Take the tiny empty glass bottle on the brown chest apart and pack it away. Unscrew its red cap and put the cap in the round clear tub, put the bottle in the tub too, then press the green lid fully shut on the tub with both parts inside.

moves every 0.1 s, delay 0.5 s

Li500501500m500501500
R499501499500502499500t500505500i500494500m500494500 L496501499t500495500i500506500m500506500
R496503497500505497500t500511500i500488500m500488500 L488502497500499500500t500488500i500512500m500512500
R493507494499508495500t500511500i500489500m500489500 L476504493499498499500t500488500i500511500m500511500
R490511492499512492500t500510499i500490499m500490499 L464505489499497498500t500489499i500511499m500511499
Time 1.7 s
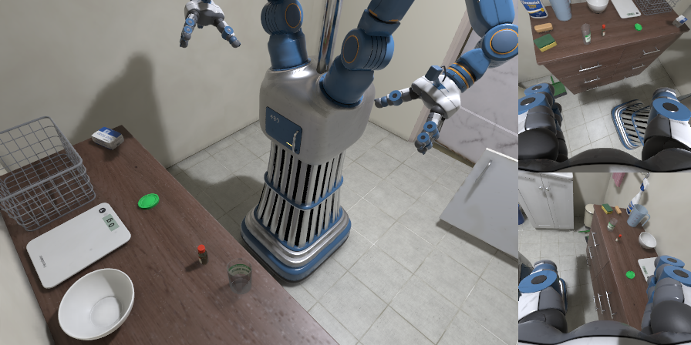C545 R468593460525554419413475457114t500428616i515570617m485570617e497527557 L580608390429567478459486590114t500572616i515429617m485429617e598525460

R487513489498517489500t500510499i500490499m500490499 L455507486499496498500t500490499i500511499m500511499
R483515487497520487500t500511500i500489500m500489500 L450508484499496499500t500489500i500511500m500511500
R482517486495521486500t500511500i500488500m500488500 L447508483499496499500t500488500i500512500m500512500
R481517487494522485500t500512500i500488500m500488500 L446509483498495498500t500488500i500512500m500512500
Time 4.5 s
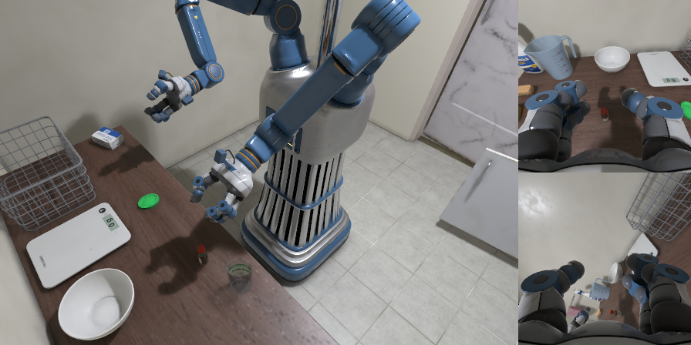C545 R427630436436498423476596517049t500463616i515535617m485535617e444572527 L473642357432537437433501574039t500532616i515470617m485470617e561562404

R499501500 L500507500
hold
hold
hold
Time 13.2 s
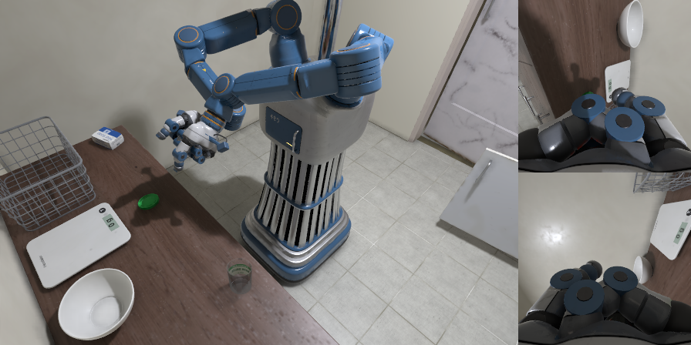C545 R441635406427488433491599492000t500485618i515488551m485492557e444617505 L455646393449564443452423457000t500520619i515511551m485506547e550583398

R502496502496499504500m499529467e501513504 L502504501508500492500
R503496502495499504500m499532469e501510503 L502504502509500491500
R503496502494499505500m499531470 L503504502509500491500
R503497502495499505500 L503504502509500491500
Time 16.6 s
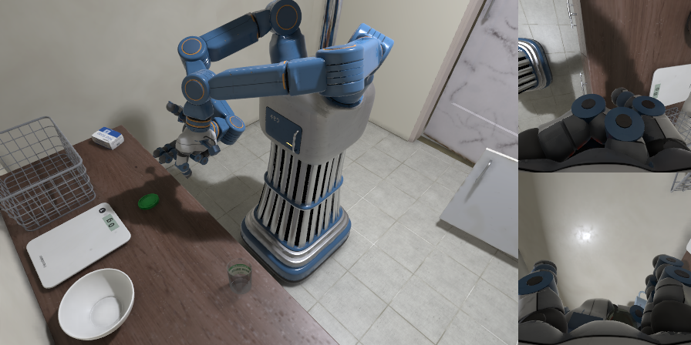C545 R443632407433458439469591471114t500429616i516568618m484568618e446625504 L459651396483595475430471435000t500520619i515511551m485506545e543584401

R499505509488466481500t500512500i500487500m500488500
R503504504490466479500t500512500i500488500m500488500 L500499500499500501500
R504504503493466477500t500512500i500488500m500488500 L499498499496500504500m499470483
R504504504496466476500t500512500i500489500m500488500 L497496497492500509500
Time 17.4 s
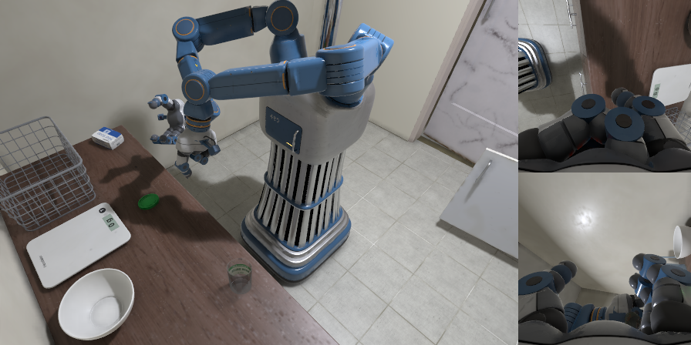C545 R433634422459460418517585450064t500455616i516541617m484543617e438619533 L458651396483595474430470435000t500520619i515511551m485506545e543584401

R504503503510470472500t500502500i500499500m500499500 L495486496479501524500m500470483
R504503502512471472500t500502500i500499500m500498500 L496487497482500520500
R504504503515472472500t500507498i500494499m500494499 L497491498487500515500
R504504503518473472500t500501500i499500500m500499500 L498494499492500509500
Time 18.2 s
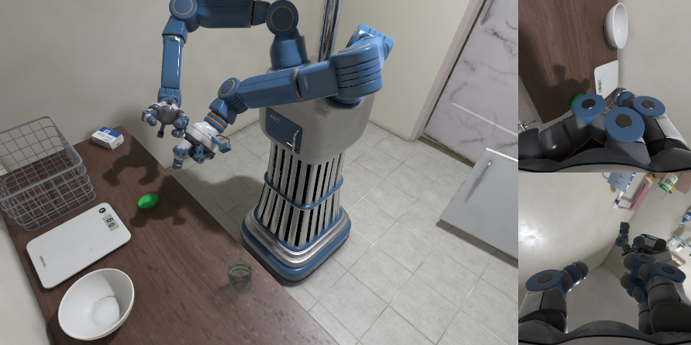C545 R436638425522478405594532514041t500468616i516531617m484532617e436602536 L454643392441549436464413467000t500520619i515511551m485506545e551584398

R510502493516488488500
R514501487511492492500
R516501484
R516500483502499499500
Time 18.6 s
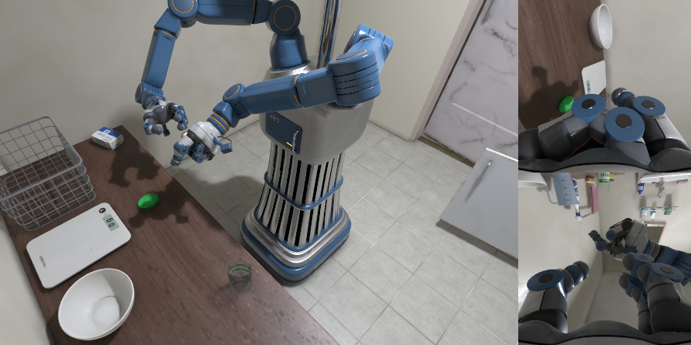C545 R437640426552491415583484553038t500469615i515530618m484530617e438595524 L454642392437539433471408474000t500520619i515511551m485506545e550586398

R516499483
R516499484
R514500486
R510500490
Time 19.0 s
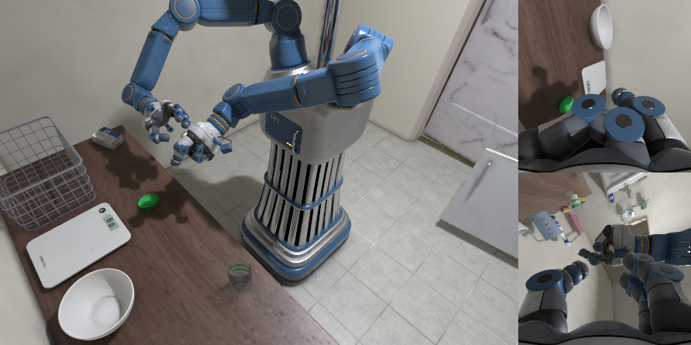C545 R441641424567499426566454560039t500468615i515531618m484530617e441594514 L454642392437539433471408474000t500520619i515511551m485506545e550586398

R505499495
hold
hold
hold
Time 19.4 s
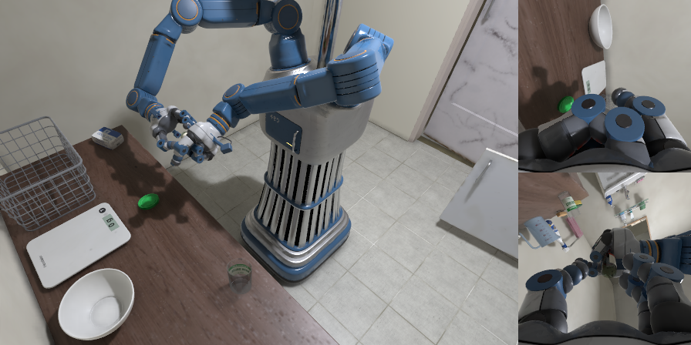C545 R448641416568500427565453560039t500468615i515531618m484530617e442594509 L454642392437539433471408474000t500520619i515511551m485506545e550586398

hold
hold
hold
R501500501t500503500i500497499m500497500
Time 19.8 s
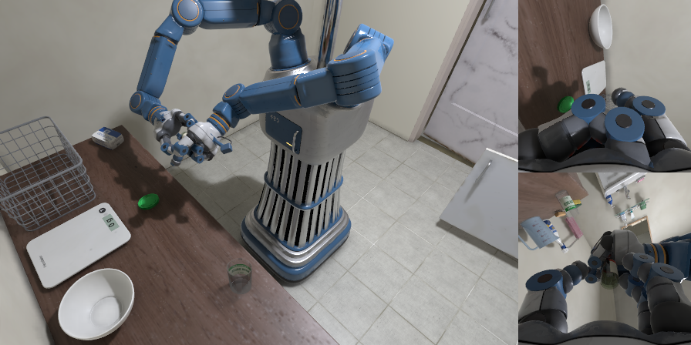C545 R451641413568500427565453560039t500468615i515531618m484530617e443594507 L454642392437539433471408474000t500520619i515511551m485506545e550586398

R501500502m500498499
Rt500501500i500497500m500498500
Rt500504500i500496500m500496500
Rt500504500i500496500
Ri500495500m500496500
Rt500504500i500495500m500496500
Rt500504500i500495500m500496500
Rt500504500i500495500m500501500
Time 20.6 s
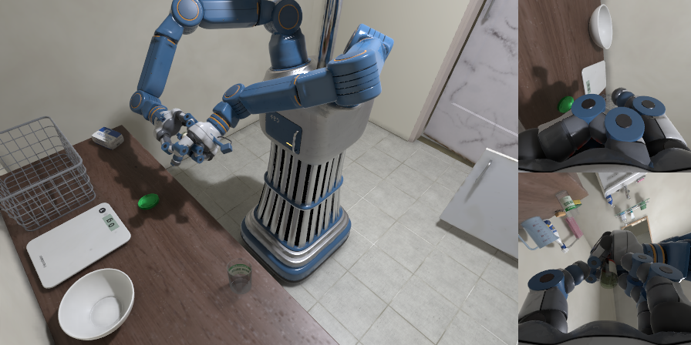C545 R451641414568500426565453560035t500470615i515529617m484528617e443594508 L454642392437539433471408474000t500520619i515511551m485506545e550586398

Rt500504500i500495500
Rt500504500i500495500
Rt500504500i500495500
Rt500504500i500495500
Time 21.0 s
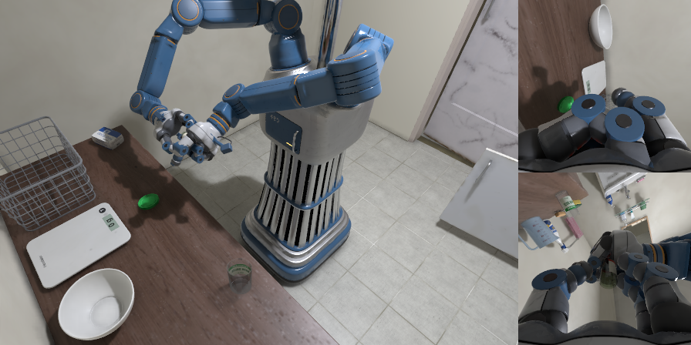C545 R451641414568500426565453560028t500474616i515524617m484525617e443594508 L454642392437539433471408474000t500520619i515511551m485506545e550586398

Rt500504500i500494500
Rt500504500i500493502
Rt500504500i500493502
Rt500505500i500493500
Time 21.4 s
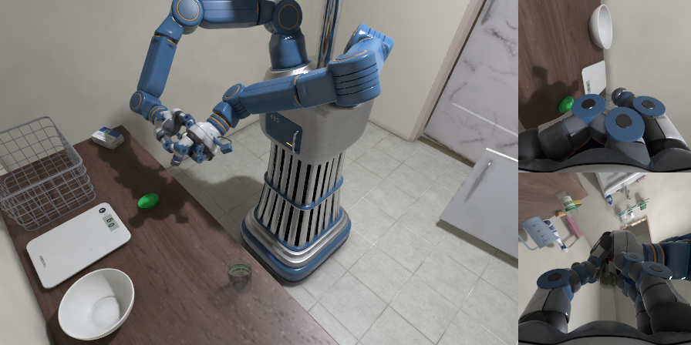C545 R451641414568500426565453560021t500479616i515519618m484525617e443594508 L454642392437539433471408474000t500520619i515511551m485506545e550586398

Rt500505500i500493498
hold
Rt500503498m500496499
Rt500505496i500496498m500494498
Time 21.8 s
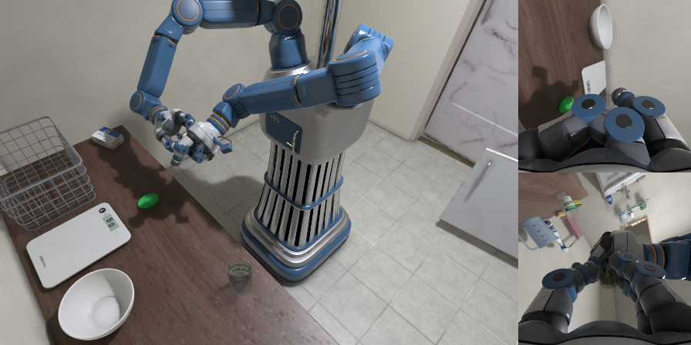C545 R451641414568500426565453560014t500483616i515514619m484526617e443594508 L454642392437539433471408474000t500520619i515511551m485506545e550586398

hold
Rt500505497i500496499m501493498
hold
hold
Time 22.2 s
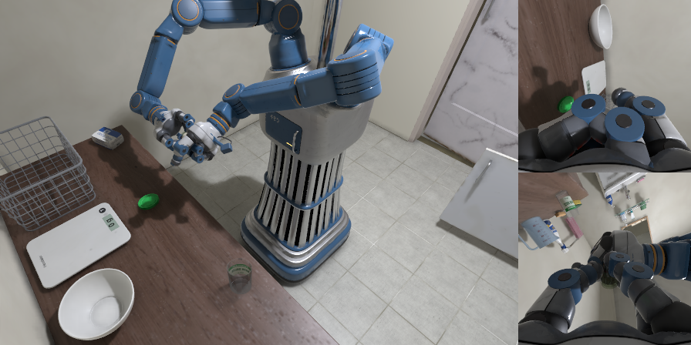C545 R451641414568500426565453560007t500487616i515508619m484526617e443594508 L454642392437539433471408473000t500520619i515511551m485506545e550586398

Rt500506497i500496498m501492498
hold
R501499501t500507497
hold
hold
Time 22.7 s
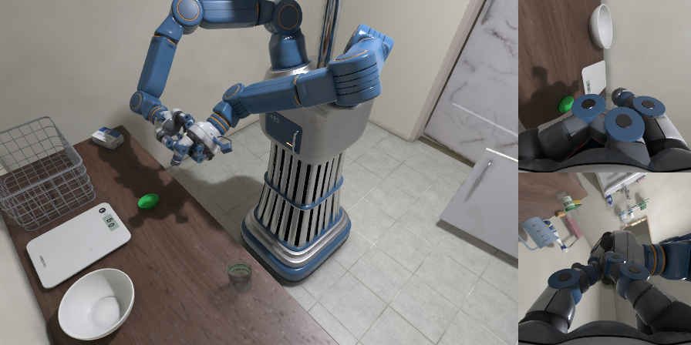C545 R451641414568500427565453560004t500488615i515504618m484525617e443594508 L454642392437539433471408473000t500520619i515511551m485506545e550586398

hold
R500498500493500507500 L500500500500499499500
R499498500486500515500 L500501500501499498500
R499498499481500521500 L500502500502500498500
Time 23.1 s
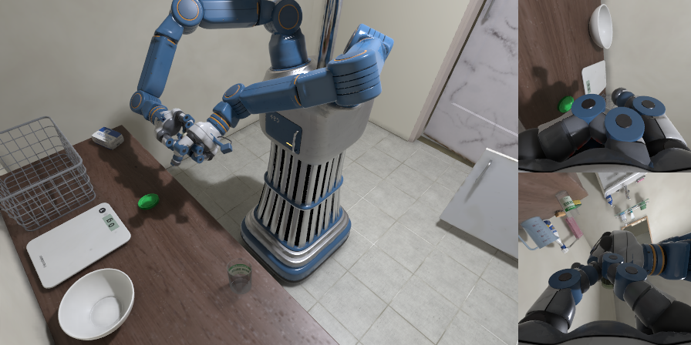C545 R451641414568500426565453560002t500488615i515502617m484524618e443594508 L454642392437539433471408473000t500520619i515511551m485506545e550586398

R499497498476500526500t500507496i500498499m502491497 L501502500502500497500
R498496498470500533500t500509495i500497498m502490496 L501503500503500496500
R498496499465500538500t500510494i500495497m502489495 L500503500503500495500
R499495500462500540500t500511492i499494496m502487494 L501503500503499495500
R499494500462500541500t500512492i499493496m502486494 L501503501504499495500
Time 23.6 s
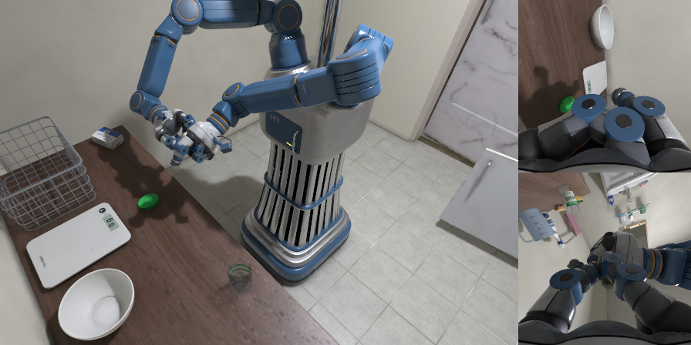C545 R451641414568500426569466564002t500488616i516502617m483524618e443594508 L454642392438541433470409472000t500520619i515511551m485506545e550586398

R500494501462500541500t500513491i499492495m502485493 L501503501504500495500
R500494501462501541500m503484492 L501503500504500495500
R501495502462501541500m503483492 L501503500504500495500
R501495503462500541500m504483492e496509512 L501503501504500495500
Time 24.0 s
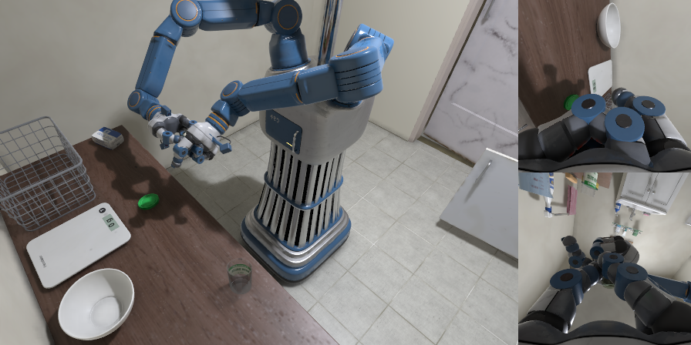C545 R450640413568500427570531565001t500489616i516501616m484524618e442597510 L454643392440548436465412468000t500520619i515511551m485506545e551584398

R502496504462500541500e496511515 L502502501503500496500
R503497504462501541500e496510514 L502502501503500496500
R503497504463500541500e496513513 L502503501504500495500
R503498504463500541500m507484492e497515513 L501503501504500495500
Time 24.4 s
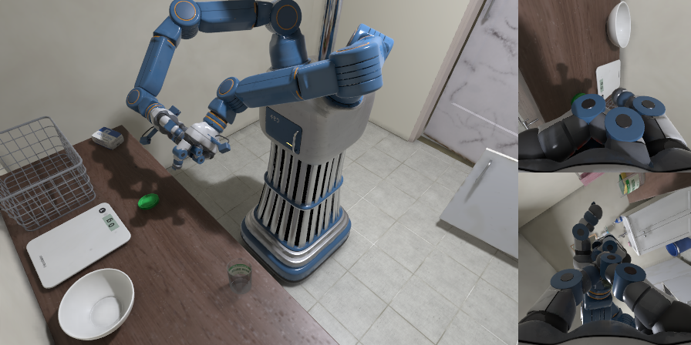C545 R450638413568500426529592526000t500490615i516499615m482524618e440599514 L454645392444556439459417462000t500520619i515511551m485506545e550582399

R503500504462500541500 L501502500504500496500
R503500504462500541500 L501502500504500496500
R504502505462500541500 L502503501504500495500
R503503504462499541500 L502503501505500495500
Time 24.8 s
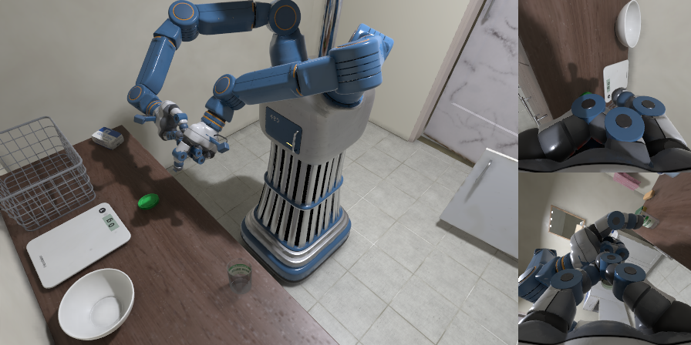C545 R450636414568500426468590470000t500490615i516499615m481524618e439603519 L455646392448563443453423457000t500520619i515511551m485506545e550581399

R502503503462499541500 L502502501505500495500
R502504503463500540500t499513491m508484492 L502502500504500496500
R501505502463500540500t499513492 L502502501504500496500
R500504502462500541500t499513492 L502502501504500495500
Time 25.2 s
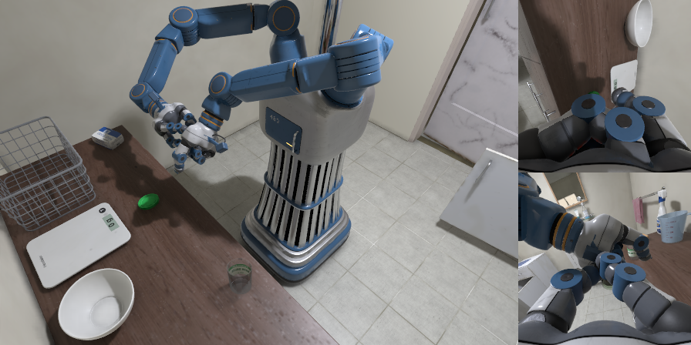C545 R452636415567500426429526435000t500490615i516499615m481524617e438610525 L455647393453571447448429452000t500520619i515511551m485506545e549580400

R499504501462500541500t499513491m508484492 L502503501504500495500
R498504500462500541500t498513491i499493495 L502503501505500495500
R497503499462500541500t498513491m509484492 L502503501505501495500
R498503498464500540500t498513491 L502502502504501496500m499470483
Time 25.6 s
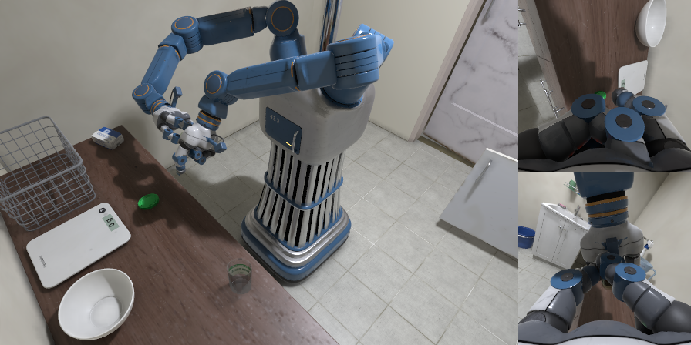C545 R453638416568500426438445444000t500490615i516499615m481523617e438619528 L456648393458577452443437448000t500520619i515511551m485506545e549579400

R499502498471500532500t498513491m507483491e507517497 L502501502503500497500
R499501499479500523500t498513492 L501500502502500498500
R498500502488500512500t498512492m506482491 L500500501501500499500
R496499505t498512492
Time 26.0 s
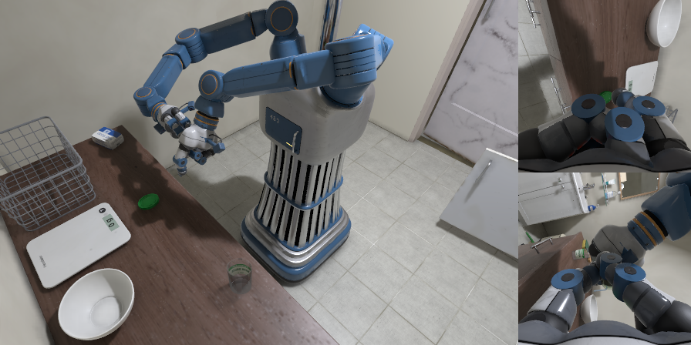C545 R452640416568499427490401491000t500490615i516499615m482524618e440629529 L456649394465583457439445443000t500520619i515511551m485506545e548580401

R493499508t498512492
R492499510t498512492
R495500507t498512492 Lm500470484
Rt498512492
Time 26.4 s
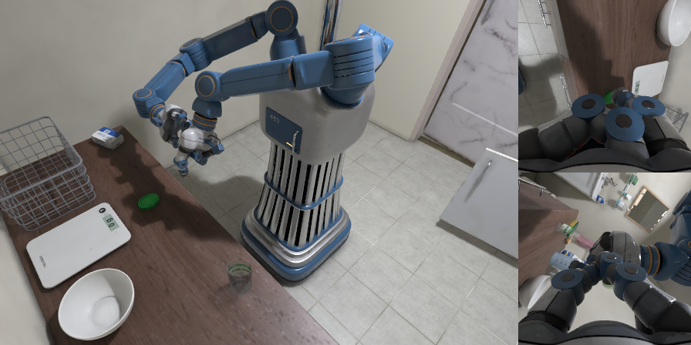C545 R451641416568500427537414534000t500490615i517499615m484525618e443636527 L457650394469587462436451441000t500520619i515511551m485506545e547580401

Rt498510493i498495497m507483491
Rt498506497i498499500m507486494
Rt499504498i498501501m505488495
Rt499505497i498500500
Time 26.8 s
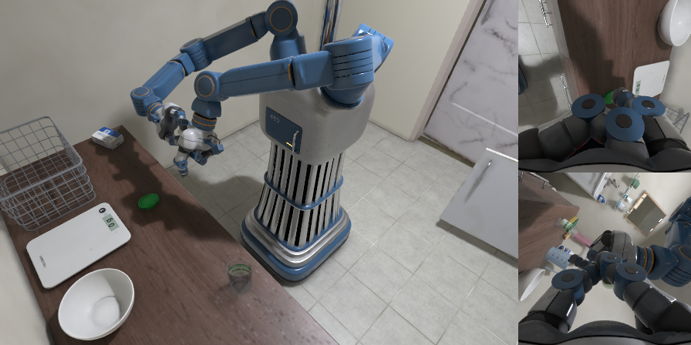C545 R448641419568499427540416537000t500490615i517499615m484525618e443636529 L457650394469587462436451441000t500520619i515511551m485506545e547580401

Rt499506497
Rt499506497
Rt499506497
Rt499506496
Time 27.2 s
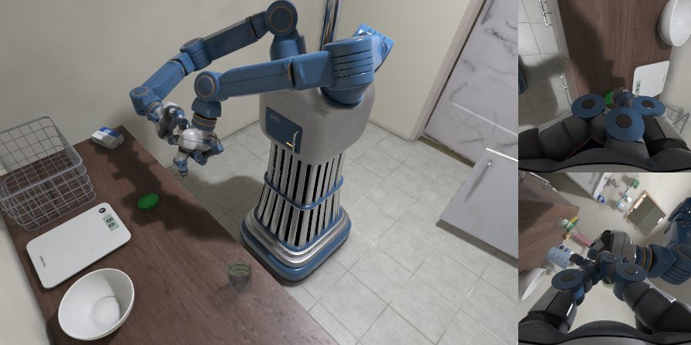C545 R448641419568499427540416537000t500490616i517499615m485525618e443636530 L457650394469587462436451441000t500520619i515511551m485506545e547580401

R499499501t499506496 L501499499
R495499506t499506496m502488494 L506499494
R491499509502501499500 L511500487499501500500
R492499503511502493500 L517499476495506499500
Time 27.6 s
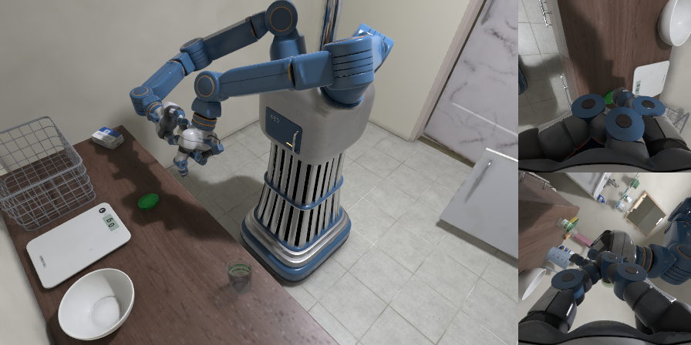C545 R448641419568499427539416537001t500489617i517500616m486525619e443636530 L457650394469587462436451441000t500520619i515511551m485506545e547580401

R495498492521504486500 L520499464490512498500e525497492
R501497479529507479500t499507496 L519498454482519497500e527498492
R507497470534510475500t499508495i499497498m503487494 L516498449476524496500
R509497467535512473500t499510494i499496497m502485493 L515497447472525494500
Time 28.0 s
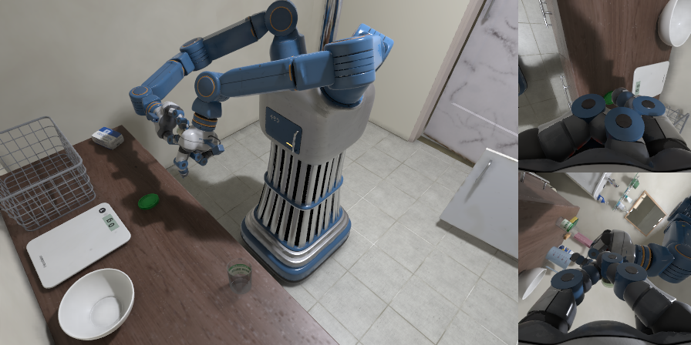C545 R447641420568499427539416537001t500489616i517500616m486525618e442636530 L458650393469587462436451441000t500520619i515511551m485506545e548580401

R509496466535514472500t499511494i499495497m502484493 L515497447471525492500
R509496466534516471500t499512492i498494496m502483491 L515497447470523491500
R509497466532518471500t499513492i498493496m503482491 L516498446469521490500
R509497466531520472500t499513491 L516498446468519489500
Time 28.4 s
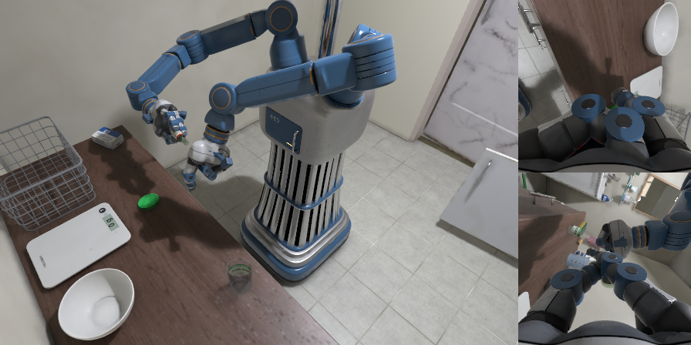C545 R445640417564508423522403509001t500489616i517500616m485524618e440628529 L465650378464581455425446462000t500520619i515511551m485506545e558579398

R509496467530522472500t499513492m504481491 L514498448468517489500e514521492
R509496467528524471500t499513492 L513500452470514489500e512527491
R509497467527524472500 L512504459474511490500e507525493
R508497470523523475500 L508511472482507493500e503526494
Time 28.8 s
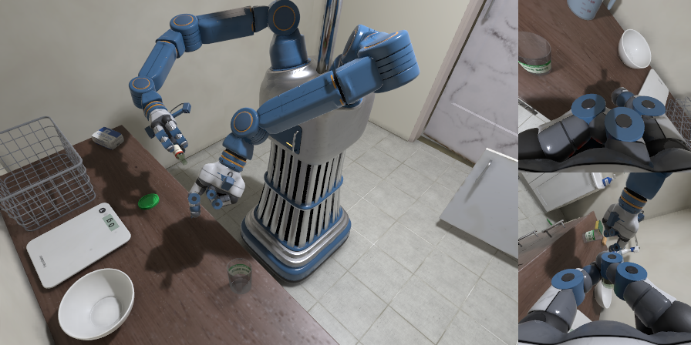C545 R449639402555525420477412457000t500490616i517499615m484524618e439611519 L472649355452563439415451516000t500520619i515511551m485506545e566578396

R507497474519522478500t499513491m505481490 L504517485489503496500
R504497482513517484500 L502519494495501499500
R503497489508511490500t499513491 L500516498
R502499495504505495500t499513491 L500509500
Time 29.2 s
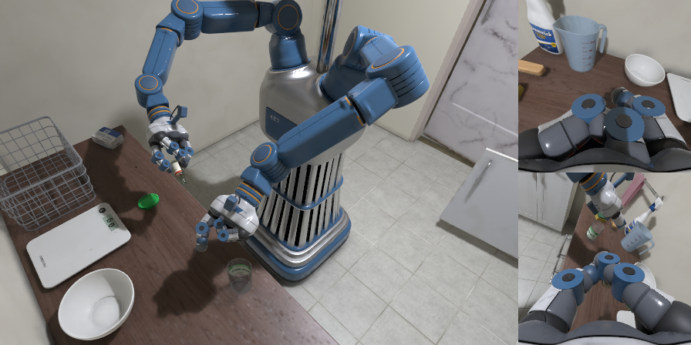C545 R453638387543540419430458442000t500490616i517497614m483524618e445594503 L478648332444541428418483554000t500520619i515511551m485506545e571585393

Rt499511493i498496498m506482491
Rt499506496i498500500m506486493
Rt499505497i498502501m505488494
Rt499505497m505488495
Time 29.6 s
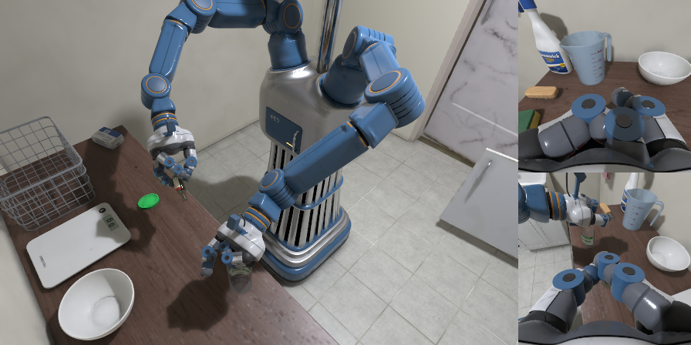C545 R455637375533551421408499461000t500490616i517497614m483524618e455584490 L481655323442532425421500561000t500520619i515511551m485506545e572596391

Rt499506497
Rt499506497
hold
Rt499507496
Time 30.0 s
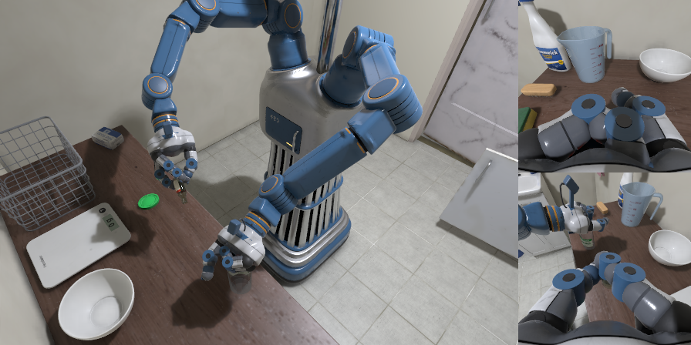C545 R456637374532553421406505465000t500490616i517498614m483524618e457583488 L481658323442531425421500561000t500520619i515511551m485506545e571598391

hold
Li499487484m500489488
Lt500507502i500496492m500500497
Lt500524504i501503522m500509526
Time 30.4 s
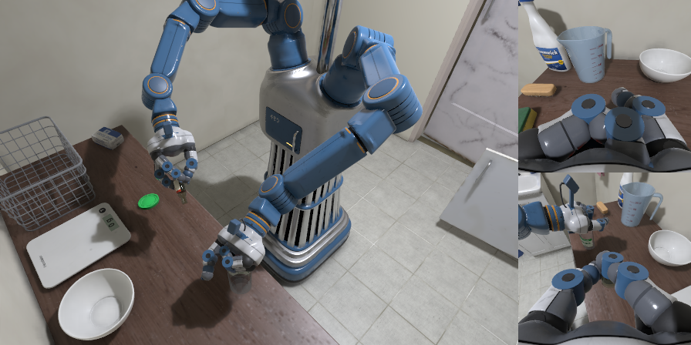C545 R456637374532553421406505465001t500489617i517500615m484524618e457583488 L481658323442531425421500561000t500520619i515511551m485506545e571598391

Lt500541501i501486555m500494558
Lt500542496i501446569m500454571
Lt500532493i500418552m500422553
Lt500519493i499425525m500427527
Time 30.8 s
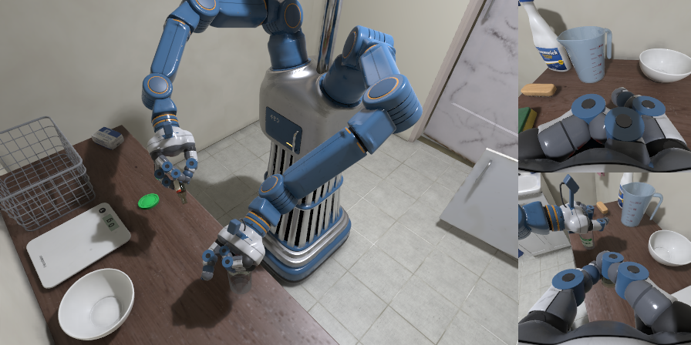C545 R456637374532553421406505465001t500489617i517500615m484524618e457584488 L481658323442531425421500561000t500520619i515511551m485506545e571598391

Lt500510496m500450504
Li499472494m500469494
Lm500483495
hold
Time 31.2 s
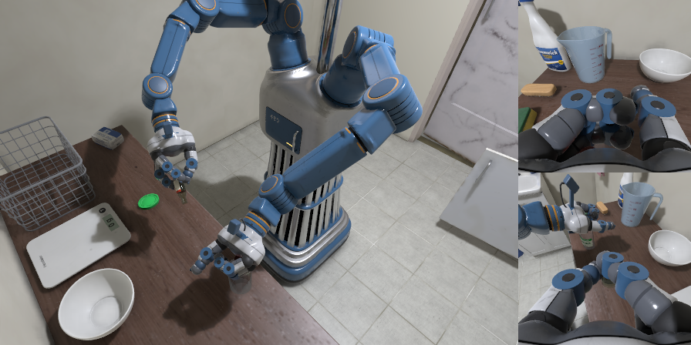C545 R456637374532553421406505465001t500489617i517500615m484525618e457584488 L481658323442531425421500561020t500553622i516509594m485510592e571598391

hold
hold
hold
L506500505t500499501i500502500m500502500
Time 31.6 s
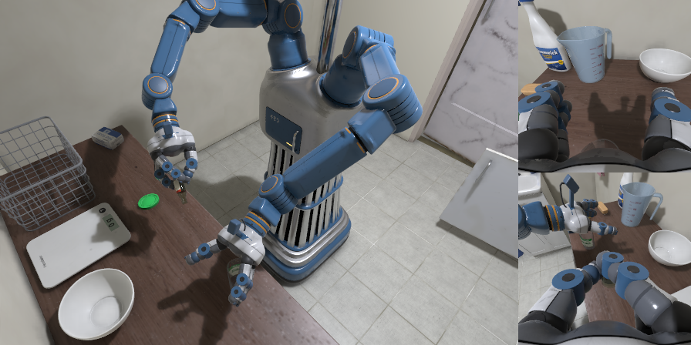C545 R456637374532553421406505465001t500489617i517500615m484524618e457584488 L481658323442531425421500561110t500571616i515438620m485440621e571598391

L511501510t500492500i500508500m500508500
L517501515t500488500i500511500m500512500
L521503519i500510499m500511499
L521507518t500491499i500509499m500510499
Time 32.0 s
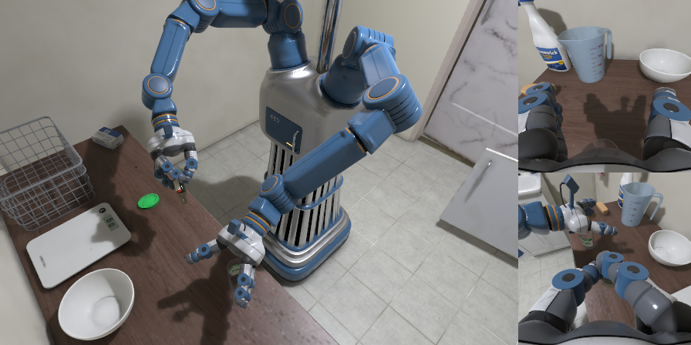C545 R456637374532553421406505465001t500489617i517500615m484525618e457584488 L481658323442531425421500561114t500572616i515430618m485430618e571598391

L517513515t500490499i500510499m500511499
L511518510t500489500i500511500m500512499
L506522505t500488498i500511498m500508499
L503523502t500494500i500505500m500506499
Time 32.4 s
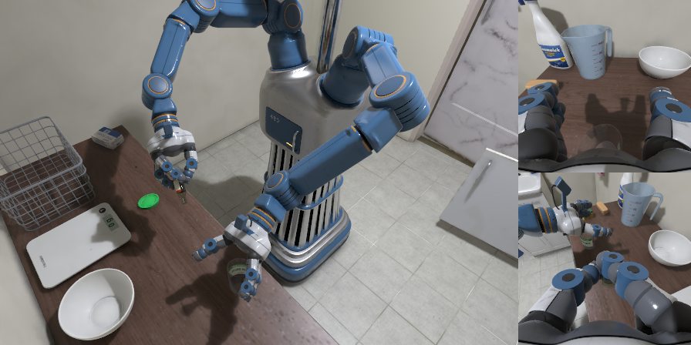C545 R456637374532553421406505465001t500489617i517500615m484525618e457584488 L485658327442531425421500561106t500566617i515437618m485437618e576596391

L501522501t500495498i500505498m500504499
L500519501t500497500i500502500m500504499
L500516501t500495500i500504500m500505499
L500509500t500499500i500501500m500501500
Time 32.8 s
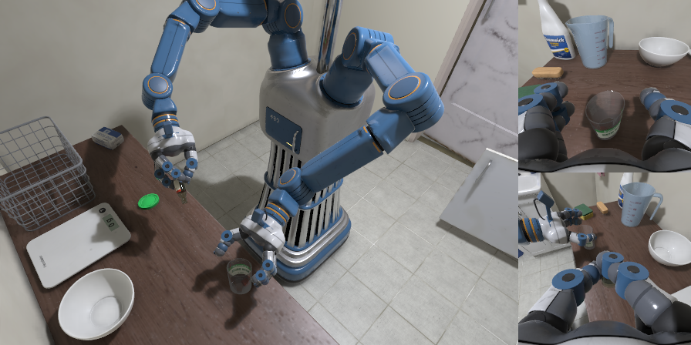C545 R456637374532553421406505465001t500489617i517500615m484525618e457584488 L492663334442531425421500561082t500554616i515448617m485450617e582598390

Rt499506497m503488495 Lt500497500i500503500m500502500
Lt500501500i500500499m500499500
Lt500498500i500502500m500502500
Lt500497497i500503497m500504497
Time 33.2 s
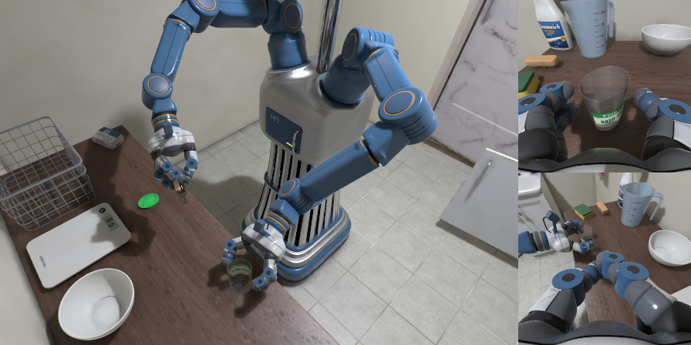C545 R456637374532553421406505465001t500489617i517500615m484525618e457584488 L493673334442531425421500561068t500546615i515455616m485456616e582606390

Li500504497
Lt500498497i500503497m500503497
Lt500497497i500504497m500503497
Lt500497497i500504497m500504497
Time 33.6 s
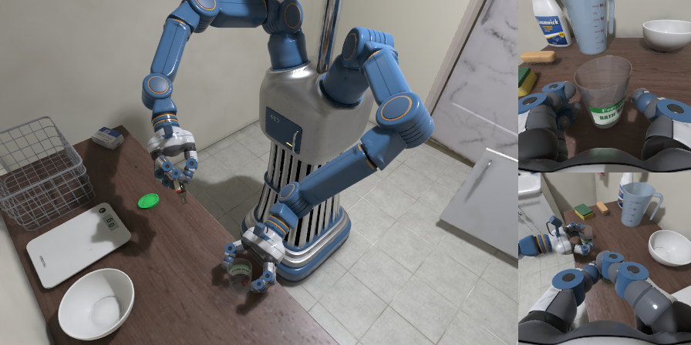C545 R456637374532553421406505465001t500489617i517500615m484524618e457583488 L493676334442531425421500561064t500544615i515457616m485458615e581608390

Lt500496496i500504496m500504497
Lt500496497i500504497m500504498
Lt500496498i500505499m500504499
Lt500495499i500505500m500504500
